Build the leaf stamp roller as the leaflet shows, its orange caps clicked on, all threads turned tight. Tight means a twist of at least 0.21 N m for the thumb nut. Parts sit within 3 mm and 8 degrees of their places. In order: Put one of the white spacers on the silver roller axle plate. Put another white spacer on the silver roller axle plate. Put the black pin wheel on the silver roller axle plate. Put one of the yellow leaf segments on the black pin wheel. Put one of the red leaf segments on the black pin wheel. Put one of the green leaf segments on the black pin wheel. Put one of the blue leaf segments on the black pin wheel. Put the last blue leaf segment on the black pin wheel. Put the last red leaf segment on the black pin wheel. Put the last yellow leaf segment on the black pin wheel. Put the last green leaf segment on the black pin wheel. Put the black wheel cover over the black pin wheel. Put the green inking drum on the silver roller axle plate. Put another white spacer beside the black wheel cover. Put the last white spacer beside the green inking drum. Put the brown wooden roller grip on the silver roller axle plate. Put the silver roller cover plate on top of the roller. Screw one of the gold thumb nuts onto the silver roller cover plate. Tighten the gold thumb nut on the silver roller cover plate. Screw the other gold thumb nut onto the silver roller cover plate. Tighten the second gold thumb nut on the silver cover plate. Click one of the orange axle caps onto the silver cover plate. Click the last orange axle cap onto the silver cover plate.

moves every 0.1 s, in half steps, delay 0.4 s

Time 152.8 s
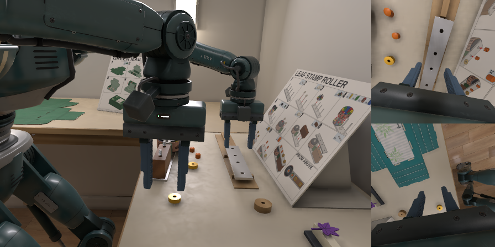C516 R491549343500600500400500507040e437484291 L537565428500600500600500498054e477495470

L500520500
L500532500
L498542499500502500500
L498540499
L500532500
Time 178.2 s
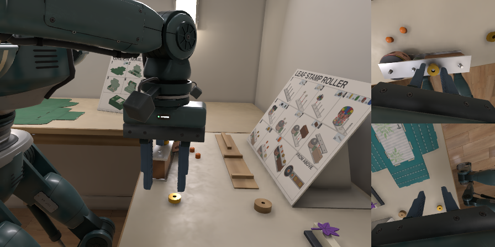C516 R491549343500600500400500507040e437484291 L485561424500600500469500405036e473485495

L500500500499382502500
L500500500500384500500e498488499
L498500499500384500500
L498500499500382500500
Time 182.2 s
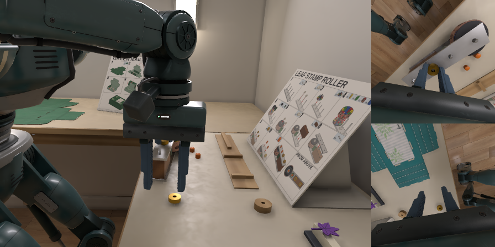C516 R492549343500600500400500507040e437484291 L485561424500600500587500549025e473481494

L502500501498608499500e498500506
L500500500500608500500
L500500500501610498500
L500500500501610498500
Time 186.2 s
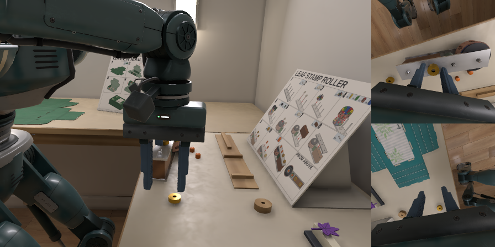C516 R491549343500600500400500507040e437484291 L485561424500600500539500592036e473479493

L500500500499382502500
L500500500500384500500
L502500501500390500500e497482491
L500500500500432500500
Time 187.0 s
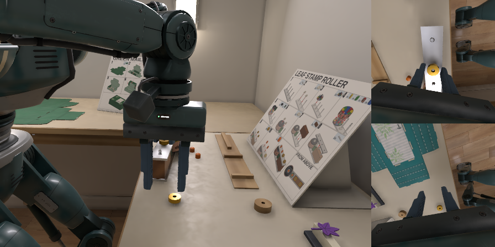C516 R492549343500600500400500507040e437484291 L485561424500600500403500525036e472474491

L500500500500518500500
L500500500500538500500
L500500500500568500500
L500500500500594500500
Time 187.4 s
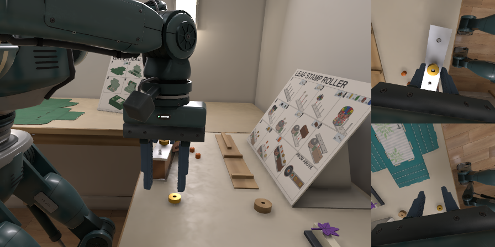C516 R492549343500600500400500507040e437484291 L485561424500600500401500514036e472473490

L500500500500606500500
L500500500500610500500
L500500500501608498500e502506501
L500500500501608498500
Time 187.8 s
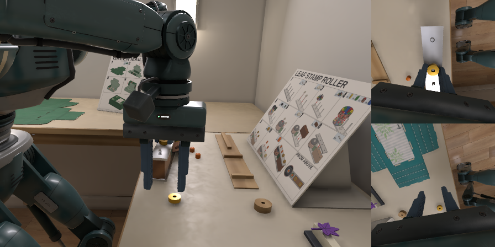C516 R492549343500600500400500507040e437484291 L485561424500600500409500542026e472475491

L500500500501610498500
L500500500500610500500
L500500500500610500500
L500500500501608498500e501506503
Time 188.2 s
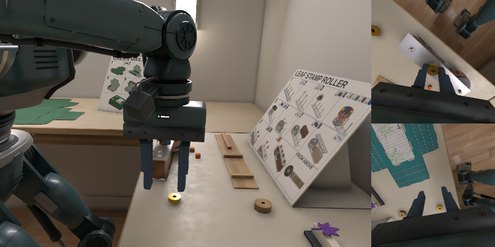C516 R492549343500600500400500507040e437484291 L485561424500600500466500594026e473478492

L500500500501608498500
L500500500501610498500
L500500500500610500500
L500500500500608500500e501506498
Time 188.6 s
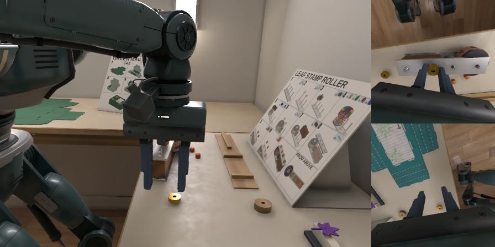C516 R492549343500600500400500507040e437484291 L485561424500600500545500589026e473480493

L500500500501608498500
L500500500501610498500
L500500500501608498500
L500500500500608500500e500502500
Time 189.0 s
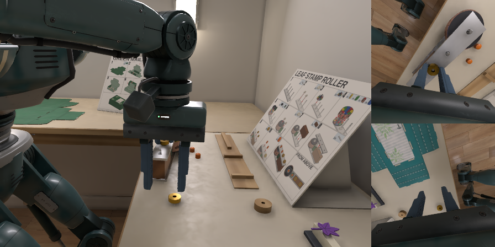C516 R492549343500600500400500507040e437484291 L485561424500600500596500529026e473482494

L500500500500610500500
L500500500501608498500
L500500500501608498500
L500500500500610500500
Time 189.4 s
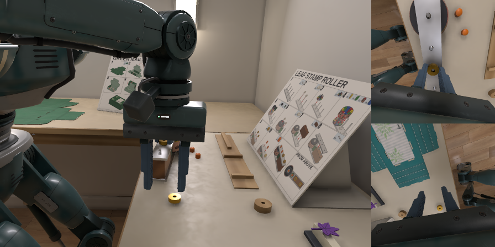C516 R492549343500600500400500507040e437484291 L485561424500600500588500452026e473483494

L500500500500608500500e499502504
L500500500500608500500
L500500500501608498500
L500500500501610498500
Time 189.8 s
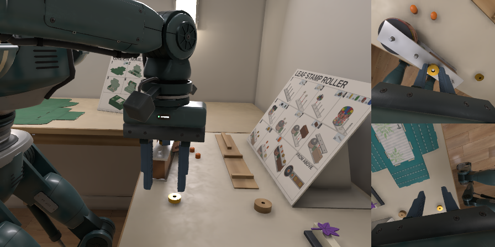C516 R492549343500600500400500507040e437484291 L485561424500600500525500403026e473485495

L500500500501610498500e500500500
L500500500501600498500
L500500500501564498500
L500500500500524500500
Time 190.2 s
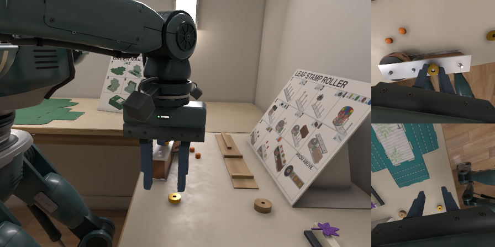C516 R492549343500600500400500507040e437484291 L485561424500600500448500414025e473486495

hold
hold
L500500500500484500511
L500500500500464500500
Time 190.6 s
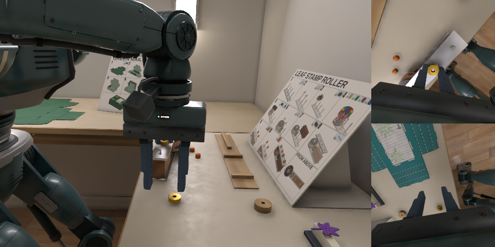C516 R492549343500600500400500507040e437484291 L485561424500600500406500466025e473486495

L500500500500432500500
L500500500500404500500
L500500500500390500500e499488497
L500500500500388500500
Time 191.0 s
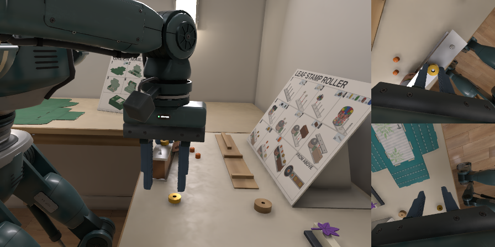C516 R492549343500600500400500507040e437484291 L485561424499600500407500463028e473486495

L499500502500388500500
L499500502499386502500
L500500500499386502500
L500500500500390500500
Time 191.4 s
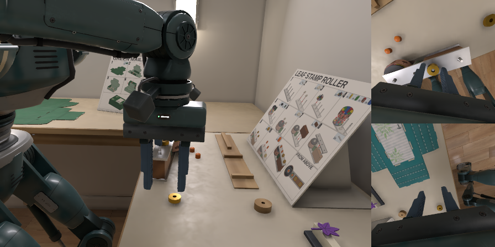C516 R492549343500600500400500507040e437484291 L485561424500600500447500415036e473485495

L500500500500390500500e499490497
L500500500500388500500
L500500500500388500500
L500500500500388500500
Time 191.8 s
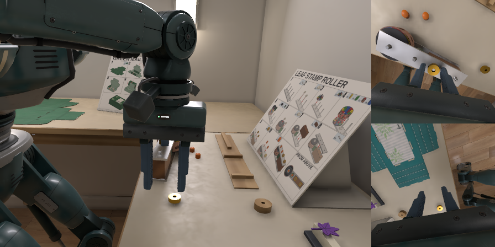C516 R492549343500600500400500507040e437484291 L485561424500600500528500404036e473485495

L500500500497386501500e498490499
L500500500497388501500
L500498500500388500500
L498500499502388501500
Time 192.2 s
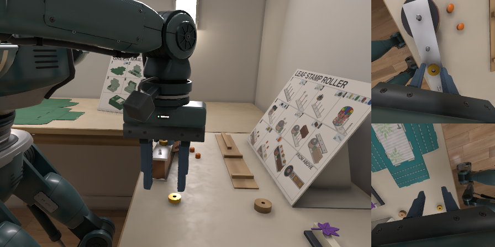C516 R492549343500600500400500507040e437484291 L485561424500600500589500454036e473483494

L499500497500388500500
L501500498500388500500
L502500501499388502500e498486496
L502500501499394502500
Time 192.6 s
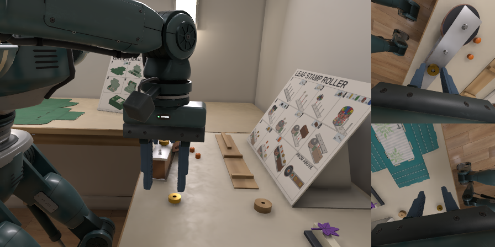C516 R491549343500600500400500507040e437484291 L485561424500600500593500536036e473481494

L500500500500436500500
L500500500500476500500
L500500500500496500500
hold
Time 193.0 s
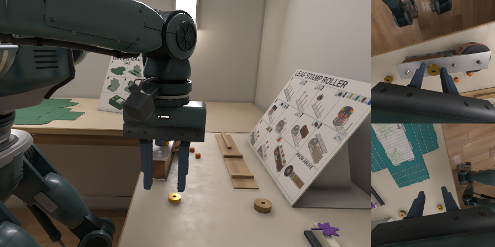C516 R492549343500600500400500507040e437484291 L485561424500600500536500593036e473480493

hold
L500500500500504500464
L500500500500518500500
L500500500500536500500
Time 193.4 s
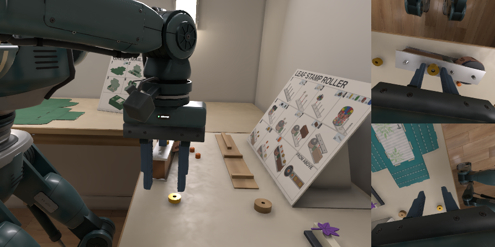C516 R492549343500600500400500507040e437484291 L485561424500600500507500600036e473479492

L500500500500562500500
L500502500500584500500
L500506500501594498500
L500512500499594497500
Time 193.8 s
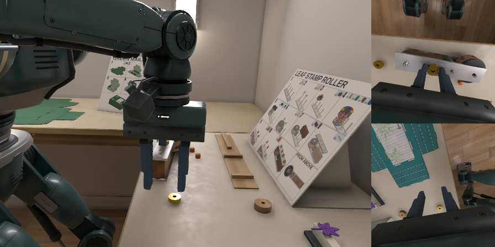C516 R492549343500600500400500507040e437484291 L485561424500600500517500599027e473479493

L500514500500594500500
L500514500500594500500
L499514502500596500500
L499512502500596500500
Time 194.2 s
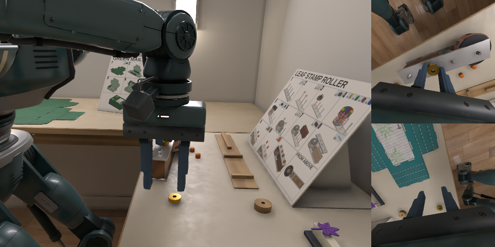C516 R491549343500600500400500507040e437484291 L485561424500600500570500571027e473481493

L499510502503596499500
L499510502503594499500
L500512500503596499500
L499512502500594500500
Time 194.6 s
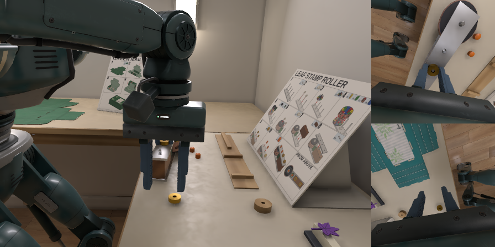C516 R491549343500600500400500507040e437484291 L485562424500600499600500509025e473483494

L499512502500592500500
L499514502500576500500
L499514502500556500500
L499514502502542501500
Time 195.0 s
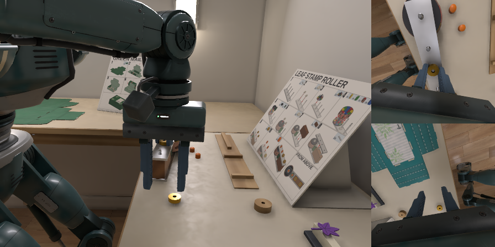C516 R491549343500600500400500507040e437484291 L485562424500600500582500442025e473485495

L499512502502538501500
L499512502500540500500
L499514502500540500500
L499514502500538500500
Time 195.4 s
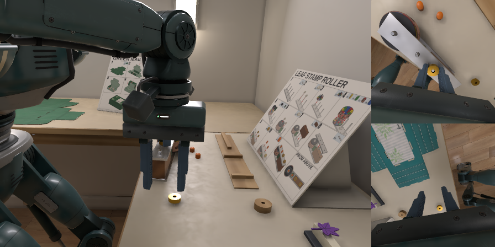C516 R491549343500600500400500507040e437484291 L485562424500600500543500410025e473486495

L500514500500538500500
L500514500500538500500
L500512500500538500500
L500512500501538498500
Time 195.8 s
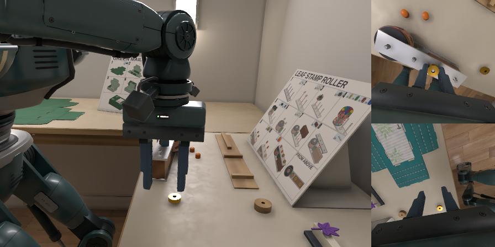C516 R491549343500600500400500507040e437484291 L485562424500600500516500401025e473487495

L500514500501540498500
L500514500500540500500
L500512500502538501500
L500512500502538501500
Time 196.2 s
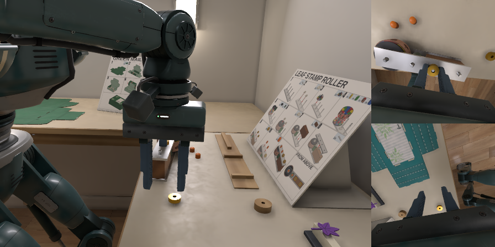C516 R491549343500600500400500507040e437484291 L485562424500600500487500401025e473487495

L500512500500538500500
L500514500500538500500
L500514500500540500500
L500512500500540500500
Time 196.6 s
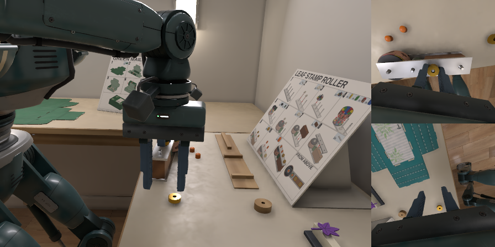C516 R491549343500600500400500507040e437484291 L485562424500600500459500409025e474488495

L500512500500538500500
L500514500502532501500
L500500500500498500500
hold
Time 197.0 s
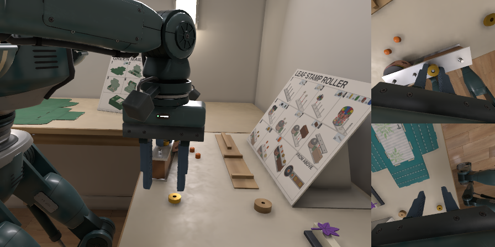C516 R491549343500600500400500507040e437484291 L485562424500600500435500424025e474488495

hold
hold
hold
R502500508500490500496 L500500500500498500511
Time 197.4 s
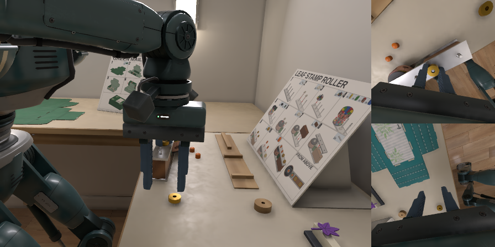C516 R492549343500600500400500507040e437484291 L485562424500600500427500431025e474488496

R501500520500478500500 L500498500
R502502540500460500500 L500490500
R505502557500442500500 L501478503500496500500
R507502572500426500500 L501466520500488500500
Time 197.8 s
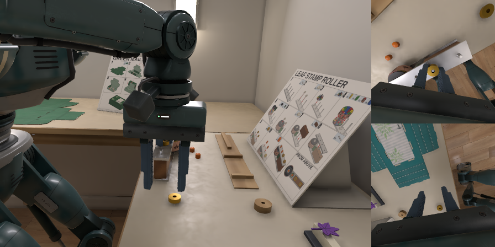C516 R492549343500600500400500506039e437484291 L485562424500600500428500431025e474488496

R508504580500418500500e559486542 L501460544500480500500
R508512585500414500500e563490550 L502468576500468500500
R508520580500414500500e558496549 L503484599500460500500
R507534572502416501500e552504548 L502492608499456502500
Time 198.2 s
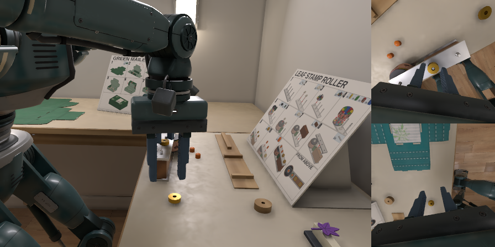C516 R492549352500600499404500472036e443483294 L485559425500600500430500429036e473487496

R505544564502418501500 L503492610499454502500
R505548547500430500500 L503494610500454500500
R503544531501446498500 L504494609502456501500
R502536516500464500500 L503492610502456501500e427500572
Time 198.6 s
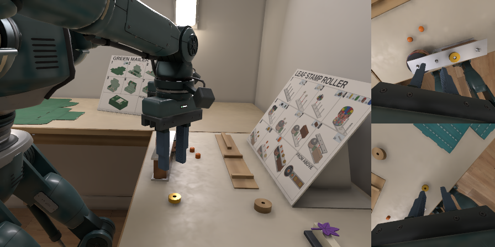C516 R493552370500600499440500420036e456481304 L485553442500600500449500414036e467483510

R500524507500482500500 L501492609502456501500e425500565
R501512503500494500500 L502492608500456500500e422506558
L504492602500458500500
L503494589502464501500
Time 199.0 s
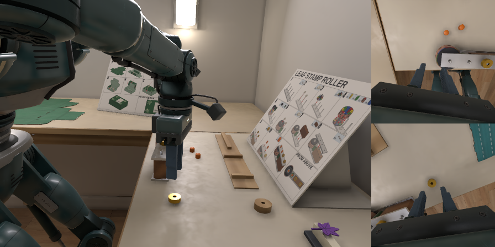C516 R494562379500600500483500401036e464485313 L485552466500600500481500402036e453484529

L502494572502472501500
L501496549500482500500
L501498530500492500500
L500500514
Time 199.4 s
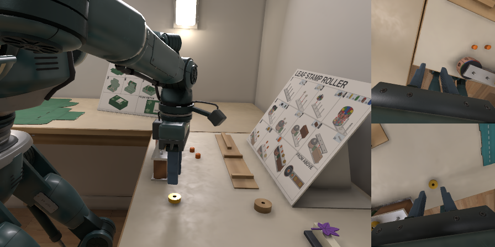C516 R494564380500600500488500401036e465487314 L485550488500600499513499401036e436486542

hold
L500500500
hold
R500502500
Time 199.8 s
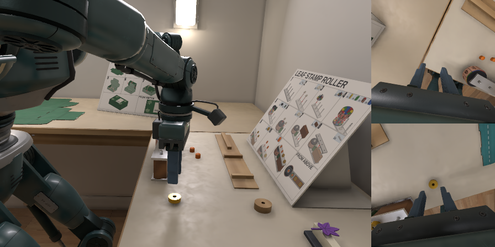C516 R494564380500600500488500401036e465487314 L485549497500600499525499403036e428487546

R500510500
R501522498
R501536498
R501546498
R501544498
R500534500
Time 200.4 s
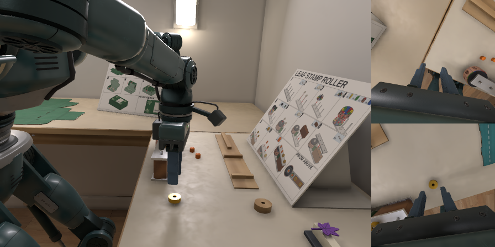C516 R494565380500600500488500401036e465487314 L485549498500600500524500403036e428487546

R500524500e504508505
R500516500e504502505
R502508501
hold
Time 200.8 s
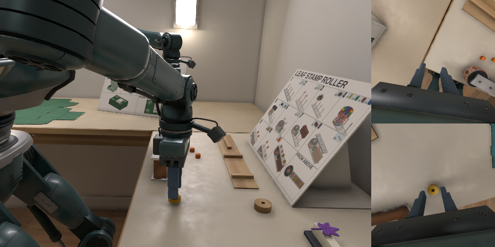C516 R494574380500600500488500401036e466491315 L485549498500600500524500403036e428487546

R500502500
hold
R500500500500500500464
hold
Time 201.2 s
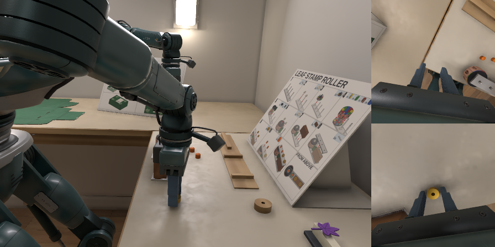C516 R494577380500600500488500401036e467492316 L485549498500600500524500403036e428487546

hold
hold
R500498500
R500488500
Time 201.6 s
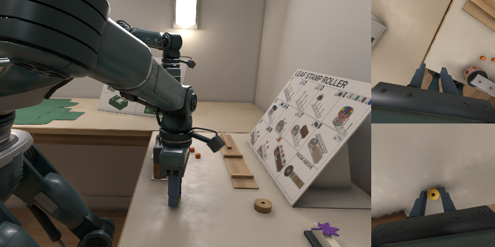C516 R494578380500600500488500401028e467492316 L485549498500600500524500403036e428487546

R500472500500498500500
R498448499500492500500
R499426502500480500500
R497414512500452500500
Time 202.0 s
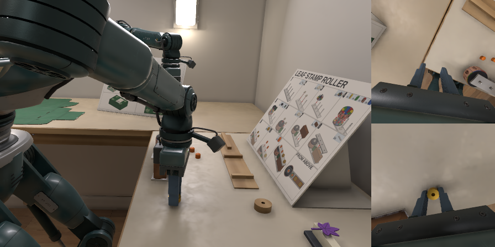C516 R494577380500600500488500401025e467492316 L485549498500600500524500403036e428487546

R491418530500426500500
R485440558500412500500e518468534
R479464580499410502500e535478560
R477484591499412502500e539488570
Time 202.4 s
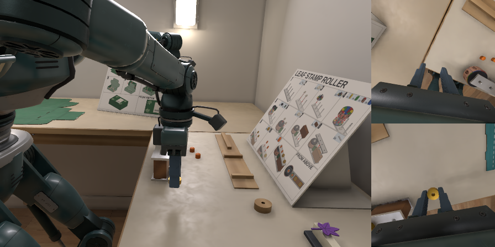C516 R494565380500600500500500400025e466488314 L485549498500600500524500403036e428487546

R478498589500416500500
R480508576502426501500
R485514558502444501500
R490514539500464500500
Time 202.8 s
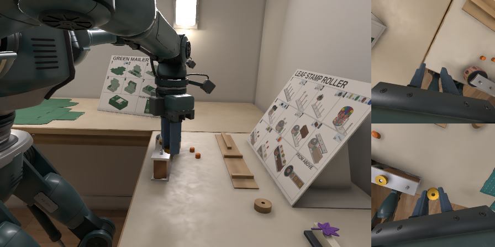C516 R490553394500600500559500420025e469481321 L485549498500600500524500403036e428487546

R494512523500482500500
R498508511500492500500
R499504504
hold
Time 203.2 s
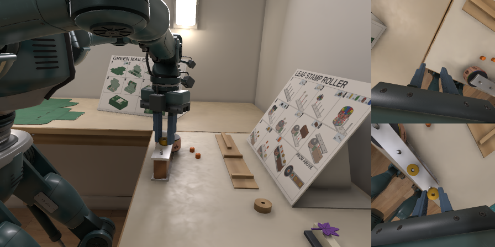C516 R486555408500600500591500458025e475482334 L485549498500600500524500403036e428487546

hold
hold
R499500497
R497500493
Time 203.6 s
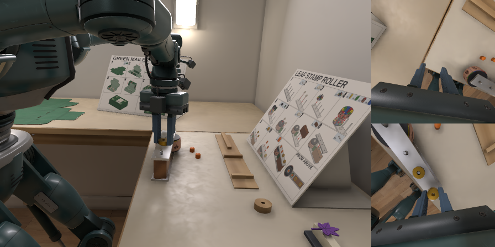C516 R486557411500600500593500463025e477484338 L485549498500600500524500403036e428487546

R494502491
R495502489
R495500489
R496502492
R498506496
R501508498
